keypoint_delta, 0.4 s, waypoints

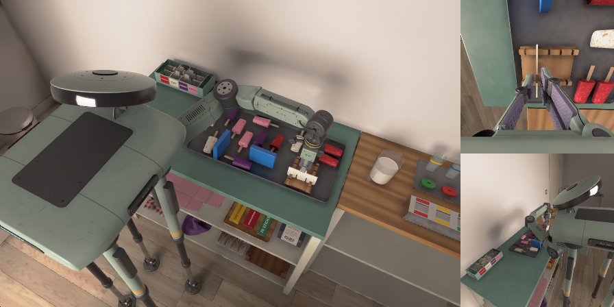R 305 1021 726, 0 100 0, 43 0 90, 14. Base. Camera 1124, 1 79 61, 100 -2 0

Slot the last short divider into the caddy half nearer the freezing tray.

R500508501501499499500499499 B500500500
